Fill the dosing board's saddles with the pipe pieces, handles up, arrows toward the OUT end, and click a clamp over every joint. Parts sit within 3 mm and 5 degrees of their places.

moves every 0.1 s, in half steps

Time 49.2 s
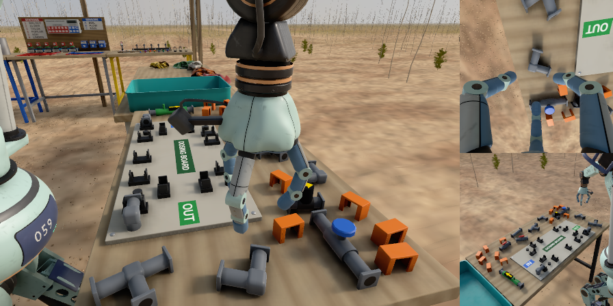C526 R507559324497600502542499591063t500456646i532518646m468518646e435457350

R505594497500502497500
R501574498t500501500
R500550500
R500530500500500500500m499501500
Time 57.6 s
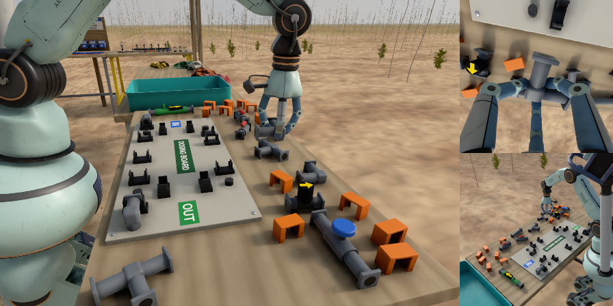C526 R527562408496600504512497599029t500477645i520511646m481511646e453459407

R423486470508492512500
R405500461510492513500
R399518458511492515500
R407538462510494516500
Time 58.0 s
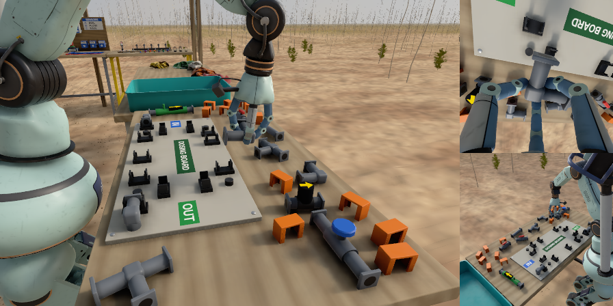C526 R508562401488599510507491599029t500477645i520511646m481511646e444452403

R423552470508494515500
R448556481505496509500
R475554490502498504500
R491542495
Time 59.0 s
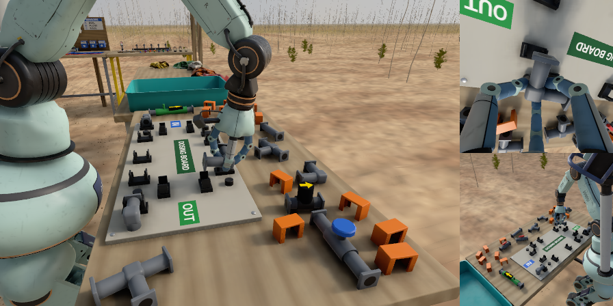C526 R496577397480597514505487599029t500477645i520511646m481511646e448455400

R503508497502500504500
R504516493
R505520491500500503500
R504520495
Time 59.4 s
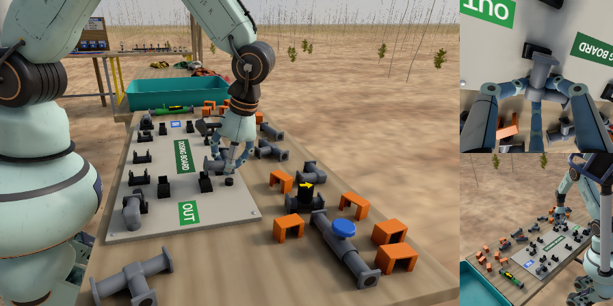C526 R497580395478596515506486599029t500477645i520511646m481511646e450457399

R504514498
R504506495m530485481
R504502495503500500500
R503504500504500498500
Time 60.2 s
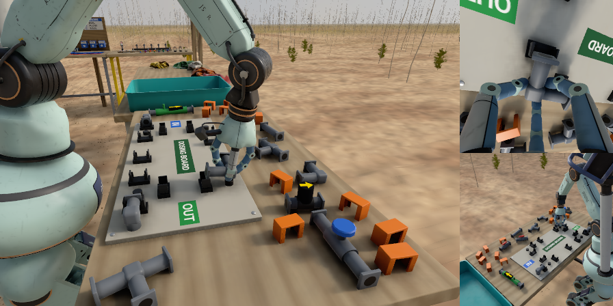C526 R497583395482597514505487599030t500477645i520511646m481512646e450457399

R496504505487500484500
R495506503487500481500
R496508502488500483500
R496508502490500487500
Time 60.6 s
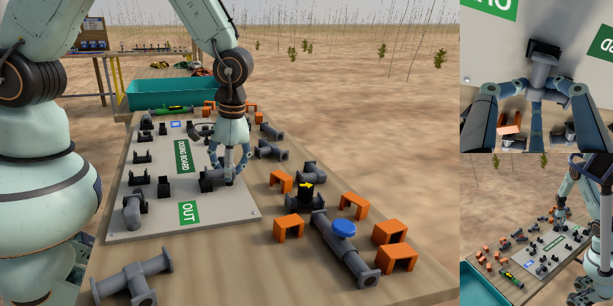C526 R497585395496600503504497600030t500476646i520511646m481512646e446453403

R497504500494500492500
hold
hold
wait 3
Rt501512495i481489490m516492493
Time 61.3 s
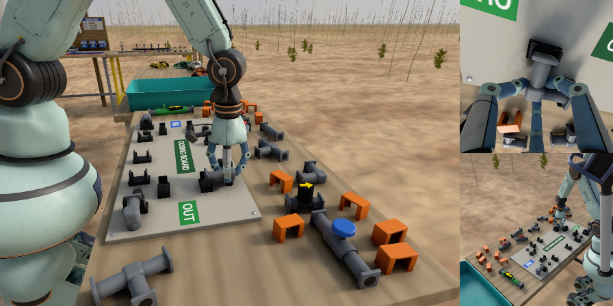C526 R496585395499600500504500600030t500476646i520511646m481512646e445453403

R500498500t500504498i493496497m506497498
Rt500499500i501500500m499500500
Rt500497500i503501500m498502500
Rt500495500i504502500m496503500
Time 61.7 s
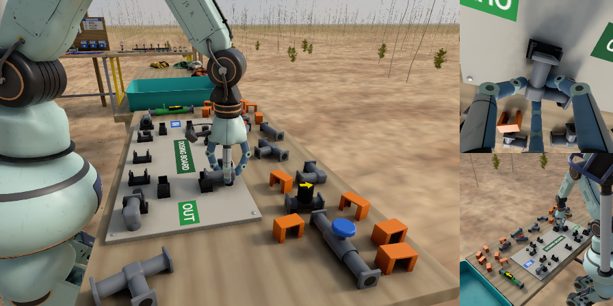C526 R496585395499600500504500600035t500474646i523512647m479513646e445452403

R500498500t500485501i513508500m487508500
R500496500t500488501
R500490500i508506500m491505500
R500476500i503502500
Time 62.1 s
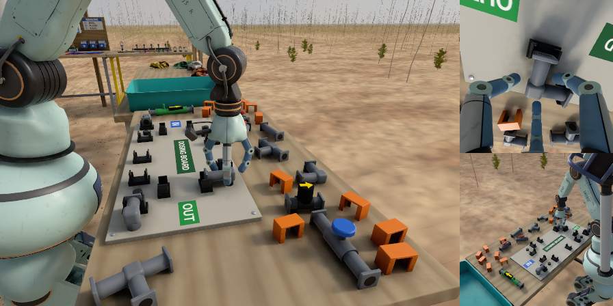C526 R496583395499600500504500600061t500461647i534519647m467520646e444452403

R504460501m499500500
R523448504
R546442507
R578448510502502501500
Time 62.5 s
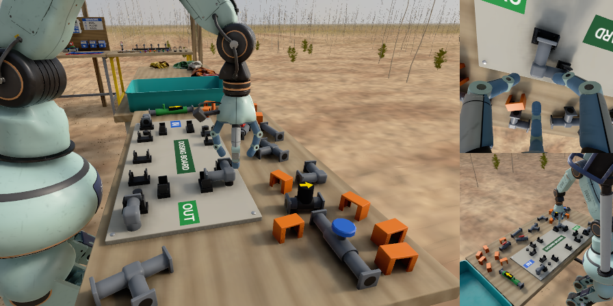C526 R504572396499600501504499600062t500461647i534519647m466520646e440449404

R603460510
R618474512
R619486513502500501500
R619496516
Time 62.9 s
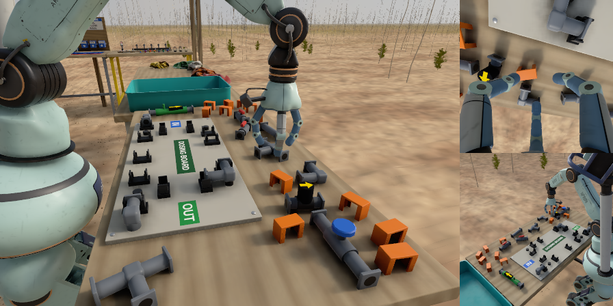C526 R529567399497600502505499600062t500461647i534519647m466520646e452459403

R621506514503502500500
R613518513
R602528512
R573536509501500498500
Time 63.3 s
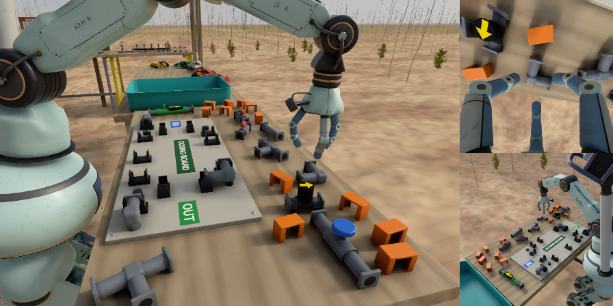C526 R552571402496600503506498600062t500461647i534519647m466520646e469480403

R543542504
R520536501
R507524501
R502512501
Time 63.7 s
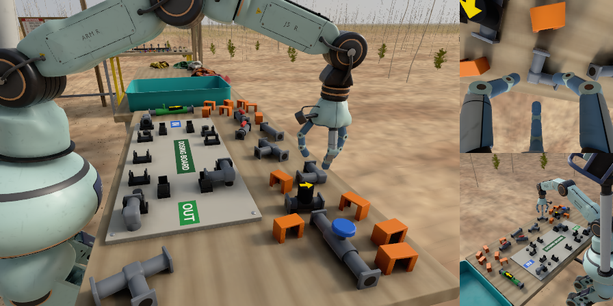C526 R556578402497600503506497600062t500461647i534519647m466520646e474490402

R500506500500500500500
hold
hold
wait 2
R500510500t500505500i495498500m504498500
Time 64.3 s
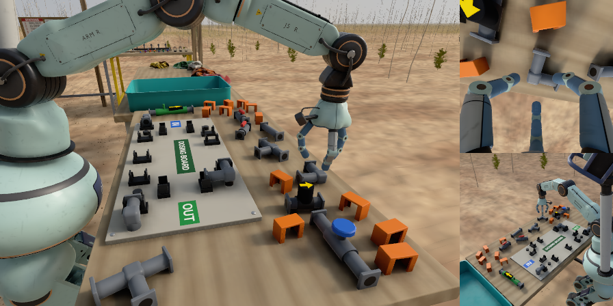C526 R556578402497600503506497600062t500461647i534519647m466519646e474491402

R497520500
R497532500t500505500i495498500m504498500
R500540500t500505500i496497500m504498500
R500542500t500505500i496497500m504498500
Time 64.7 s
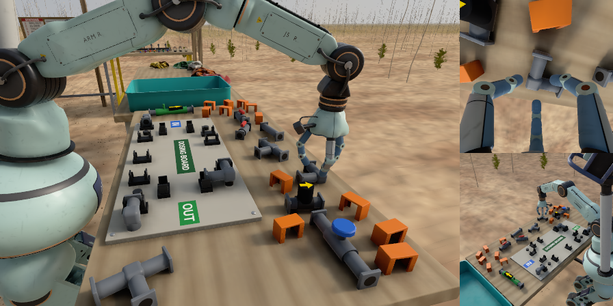C526 R555585402497600503506497600051t500467647i529517647m471517646e475493402

R500538500t500505500i496497500m504497500
R500526500t500505500i496497500m504497500
R500516500t500505500i496498500m504498500
R500508500t500505500i496498500m504498500
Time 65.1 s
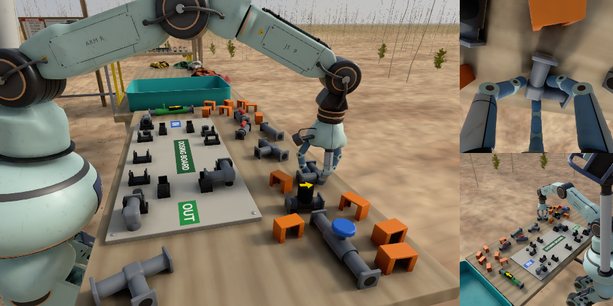C526 R555591402497600503506497600039t500473647i524514647m475514646e476496402

Rt500505500i495498500m504498500
Rt500505500i496497500m504498500
Rt500501500i499499500m500499500
Rt500510495i487492493m512492494
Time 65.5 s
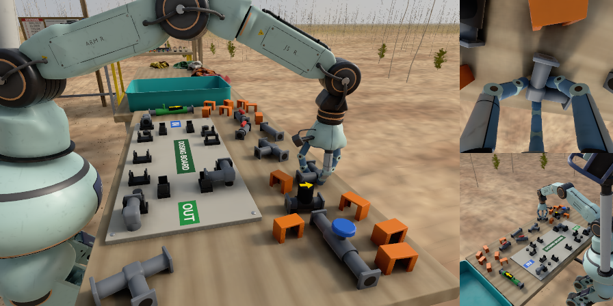C526 R555591402497600503506497600034t500476647i522513647m478513647e476496402

Rt500520490i475485485m524486486
Rt500527485i468481478m532482479
Rt500525486
Rm530483481
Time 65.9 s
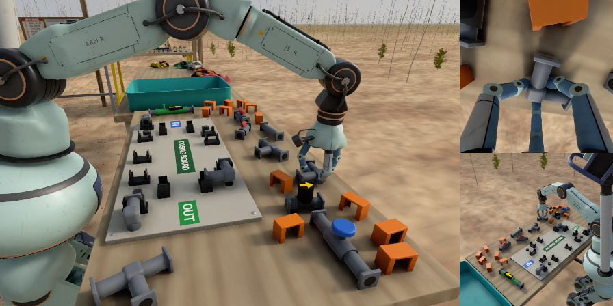C526 R555591402497600503506497600029t500479646i520512646m480512645e476496402

hold
Rt500524487
R500496500
R499490502
R496474505500498500500
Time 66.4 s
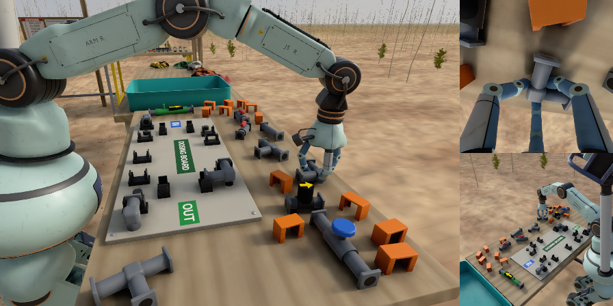C526 R555591402497600503506497600029t500479646i520512646m480512645e476496402

R490456512499494502500
R473442530499484502500
R456434550497476500500
R441440565496468502500
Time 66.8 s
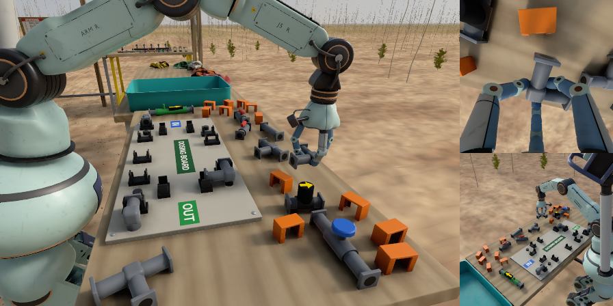C526 R550579408496600501495498600029t500479646i520512646m480512645e471484406

R433450574496462505500
R429462579496460505500
R428470581496460505500
R425476581496458505500
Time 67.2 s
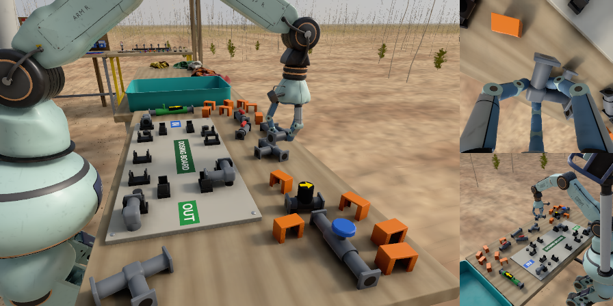C526 R535570425494600497466501594029t500479646i520512646m480512645e460469416

R424480582498458506500
R426482584496458507500i469481478m530484480
R427486582496458507500
R427490582498458509500
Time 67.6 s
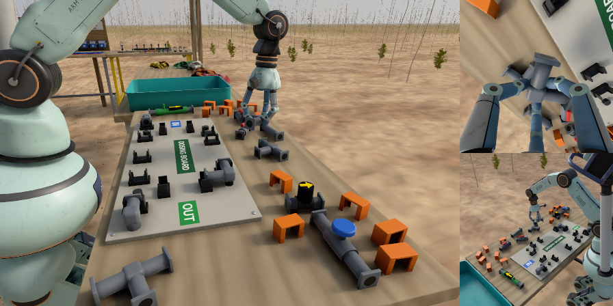C526 R518566443492599492438502578029t500479646i520512646m480512645e450461424

R426494584498460509500
R426496584499458507500
R424500582499458507500
R424502582500460510500
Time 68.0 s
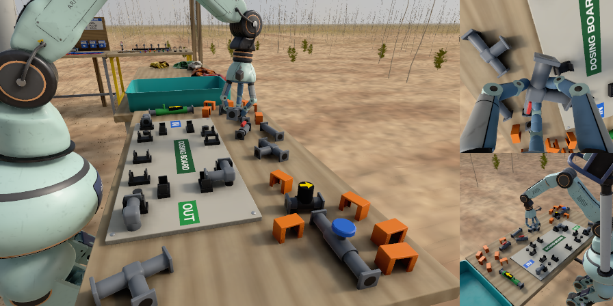C526 R502565461490599488416499555029t500479646i520512646m480512645e443458432

R427506582500460510500
R427510582500458510500
R427514582500460510500
R429520579500462510500
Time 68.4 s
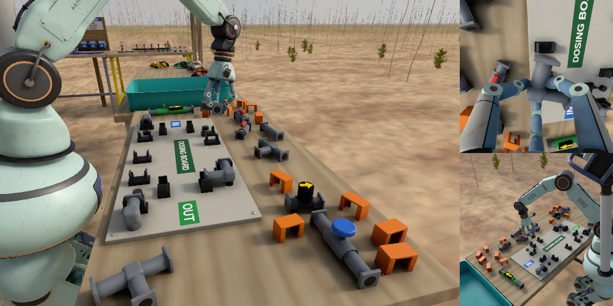C526 R486567479488598483404493527029t500479646i520512646m480512645e438459441

R436528571500464510500
R453536554501474508500
R471538535501484506500
R486534517500492503500
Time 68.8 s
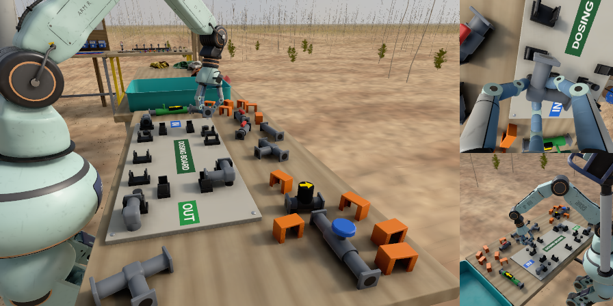C526 R475573491486597480401488508029t500479646i520512646m480512645e437464449

R496526505
hold
R501504498
hold
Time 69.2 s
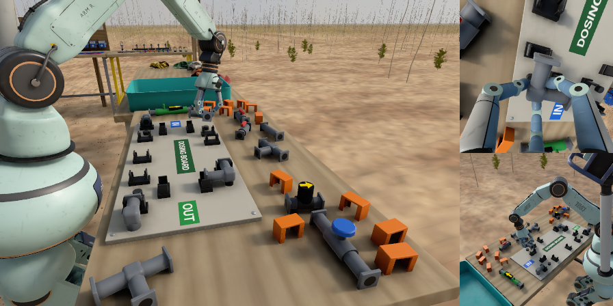C526 R474578492486597480401487505029t500479646i520512646m480512645e437465451

hold
hold
R501506498499500502500
R503514497497502503500m530485481
R503520497
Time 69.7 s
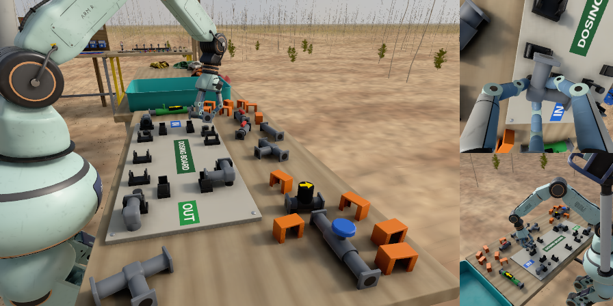C526 R474579492485597479401486506029t500479646i520512646m480512645e438467451

R503518500497500500500
R503512503
R503508505502500501500
R503504505503502503500
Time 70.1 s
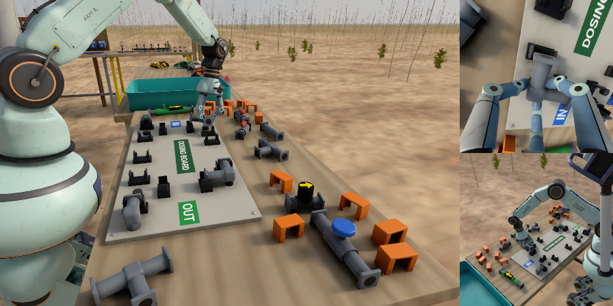C526 R475582492484596478401485506029t500479645i521512646m480512645e440469452

R500502503503502503500
R500502500503500500500
R498504499505500497500
R497504497509500492500
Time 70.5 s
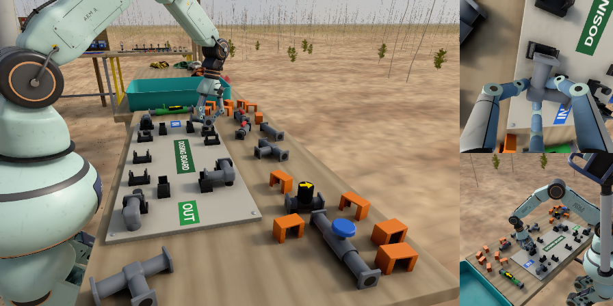C526 R475583492484597481401485507029t500479645i521512646m480512645e440468452

R497504497515500489500
R495506496517498486500
R497504495517500486500
R498506496517500488500
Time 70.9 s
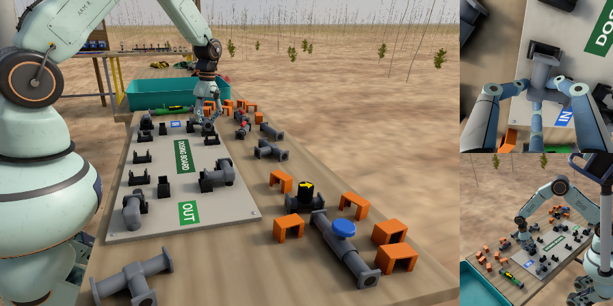C526 R475584492494600493400494505029t500479645i521512646m480513645e437462448

R498508496516500490500
hold
hold
R500502500
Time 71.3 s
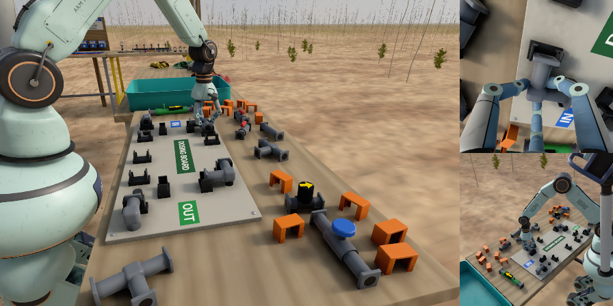C526 R474585491499600500400499505029t500479645i521512646m480513645e435460445

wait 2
R500500500t500512495i482490491m516491492
Rt500501500i499500500m501500500
Rt500498500i502501500m498501500
R500500500t500496500i503502500m497502500
R500500500t500489500i508504500m491505500
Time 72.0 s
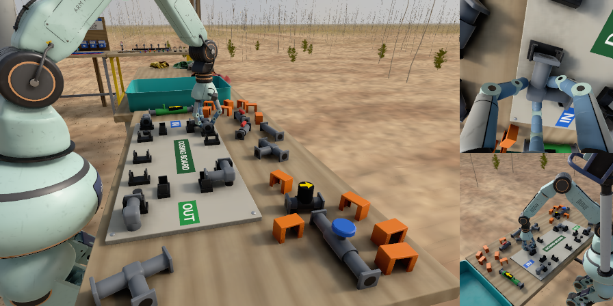C526 R474585491498600500400498505036t500476646i524514646m478514646e435460445

R500498500t500482500i514508500m485508500
R500496500t500486501i511506500m489505501
R500490500t500493500i506503500
R500476500
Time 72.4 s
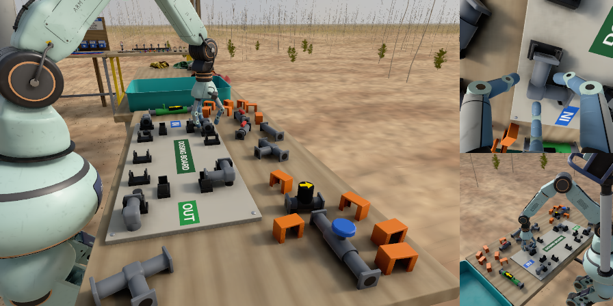C526 R474583491498600500400498505064t500460646i535520647m466520647e435459445

R503460503
R516448516500494500500
R534446531500488500500
R556456552500480500500
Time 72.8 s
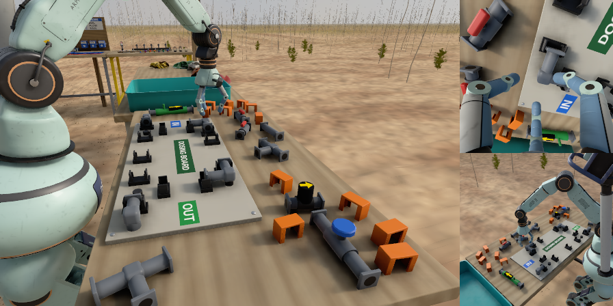C526 R480573496498600500400498499064t500460646i535520647m465520647e433457443

R573466568500474500500
R582480576500472500500
R584494577501472498500
R581508575501472498500
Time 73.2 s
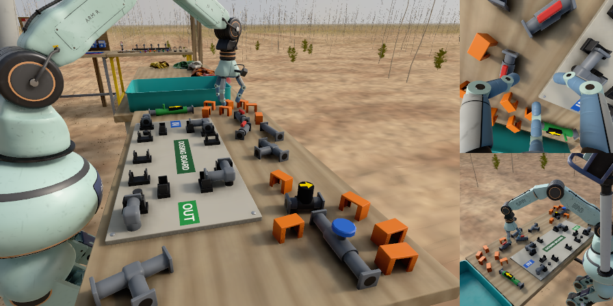C526 R497569512498600499403498478064t500460646i535520647m465520647e442471452

R573518568501476498500
R553528549501482498500
R533534530503490500500
R517530514503496500500
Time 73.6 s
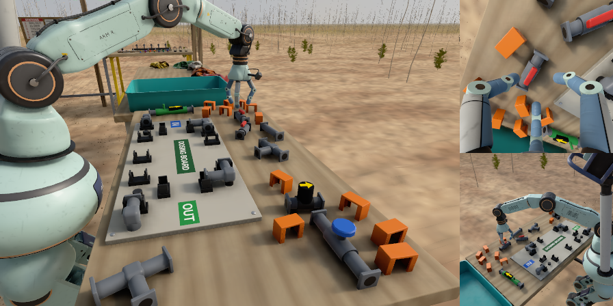C526 R507575521498600499406498467064t500460646i535520647m465520647e449491461

R506524505501498498500
R500514503
R499506502
hold
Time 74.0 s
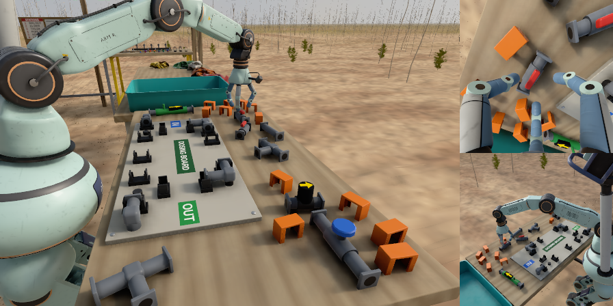C526 R508578522498600500406498466064t500460646i535520647m465520647e450493461

hold
R500512500
R498524499t500505499i492496498m508496498
R497540500t500503500i497499500m503499500
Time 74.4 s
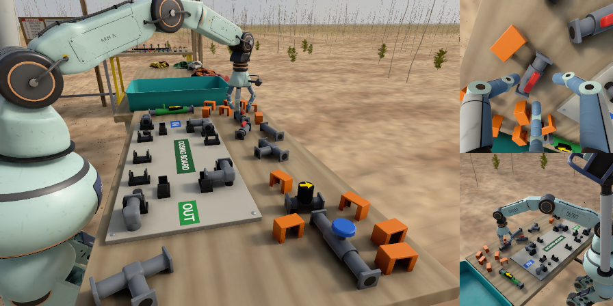C526 R507582522498600500406498466058t500463646i532518646m469518646e450494461

R499548502t500508499i490494498m510494498
R502544501t500499501i501500501m499500501
R502534501t500498501i502501501m498501501
R500520500
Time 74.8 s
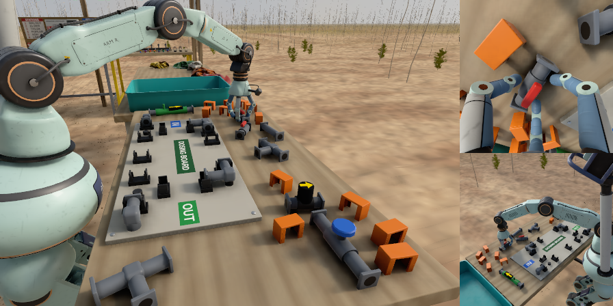C526 R507590522498600500406498466055t500463647i531517646m470517647e451498463

R500510500t500499500
R500504500
hold
hold
Rt500509500i492495500m508495500
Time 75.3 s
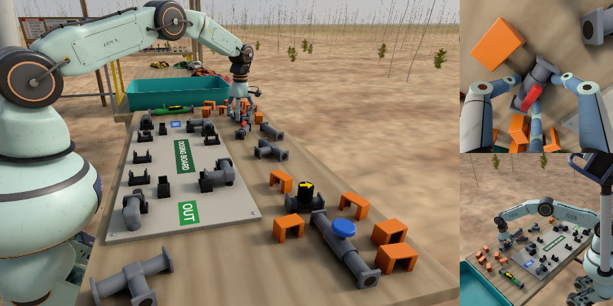C526 R507591522498600500406498466057t500463646i532518647m469518647e451499463

Rt500511501
Rt500512500i492496500
Rt500509500
Rt500513498i494496499m505497499
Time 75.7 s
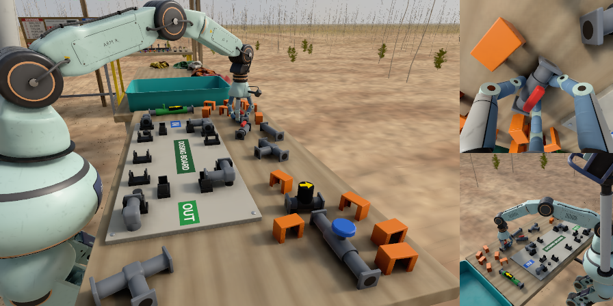C526 R507591522498600500406498466042t500473648i526516648m474515647e451499463

Rt500515497i491493498m507495498
Rt500517495i490490496m510493497
Rt500518492i490488495m511489495
R500502500i491486495m510487495
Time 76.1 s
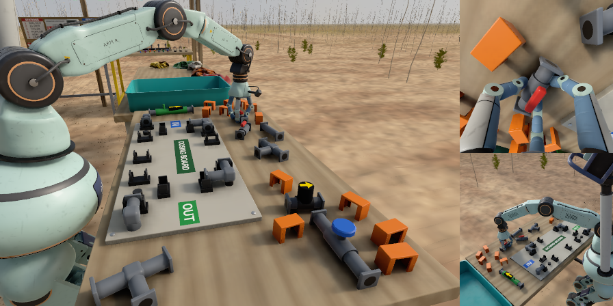C526 R507591522498600500406498466041t500476648i525517648m475517648e451499463

Rt500516492i492485495m508485495
hold
hold
R500496500
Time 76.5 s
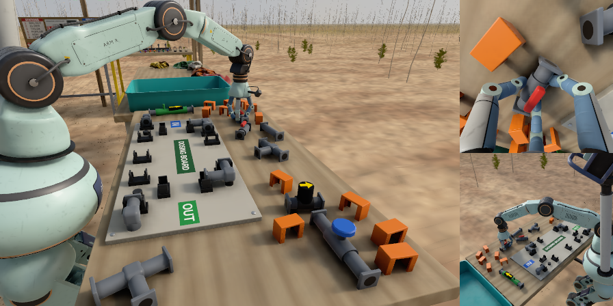C526 R507591522498600500406498466041t500475648i526515648m475515647e451499463

R500490500
R498474499500502500500
R493456496500506500500
R481436489500516500500
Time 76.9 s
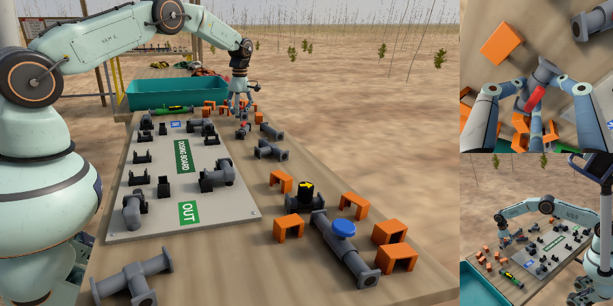C526 R507586522498600500405499468041t500475648i526515648m475515647e450495462

R467426480500526503500
R452428470500538503500
R441438464499548504500
R435450459501554506500
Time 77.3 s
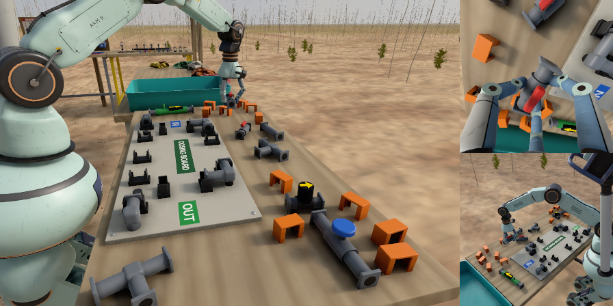C526 R495570515497600501400497500041t500475648i526515648m475515647e444476456

R434460458501558506500
R431468458499558507500
R428476459499558507500
R429482457499558507500
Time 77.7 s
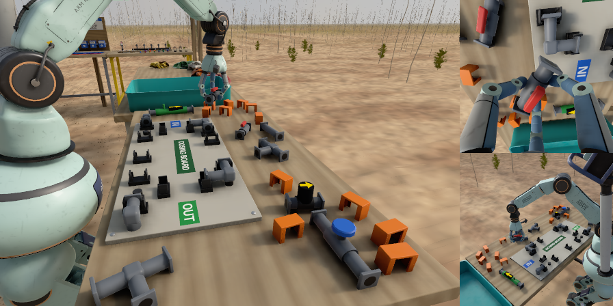C526 R480563506494600504410493543041t500475648i526515648m475515647e435460446

R429486457496558507500
R429492457495558509500
R429498457498560509500
R429504457498560509500
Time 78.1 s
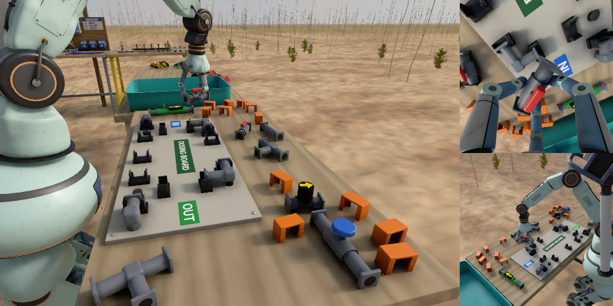C526 R464562496491599506438490578041t500475648i526515648m475515647e426450438

R429510457495560509500
R434518461495556509500
R441526464496550507500
R456534474498536506500
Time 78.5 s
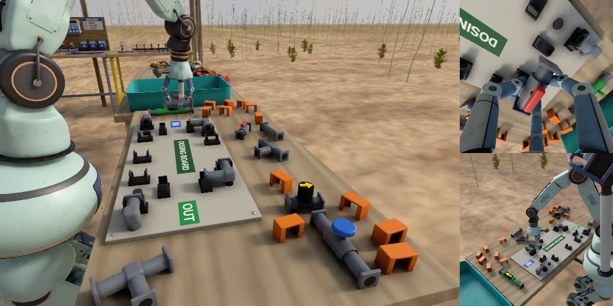C526 R450566488488599507474490596041t500475648i526515648m475515647e420445432

R472540484496522505500
R488534493497510503500
R497524497
R500512500
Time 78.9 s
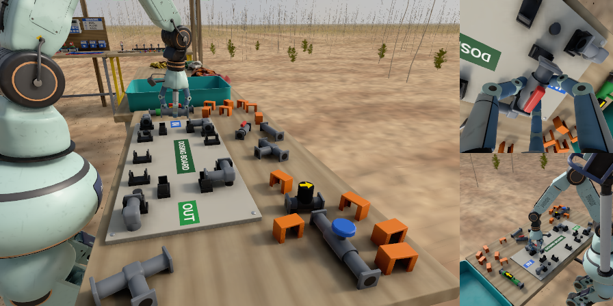C526 R448573487487599507481490598041t500475648i526515648m475515647e421446434

R500504500
hold
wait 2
R499502502505500497500
R496506502510502490500
